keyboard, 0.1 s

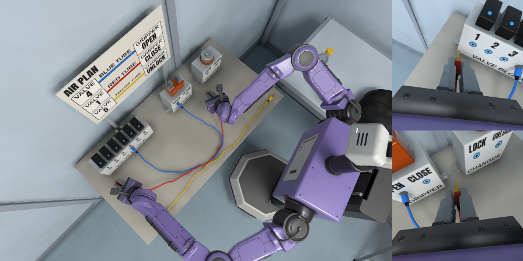R 65 1062 447, -34 66 67, 89 0 45, 14. L -328 1064 37, -68 66 33, 43 0 90, 14. Base. Camera 1188, 0 97 25, 100 0 0

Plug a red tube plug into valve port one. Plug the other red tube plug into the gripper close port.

R> a10 f7 s2 q3 x14 L> a3 f7 w5 e3 x14
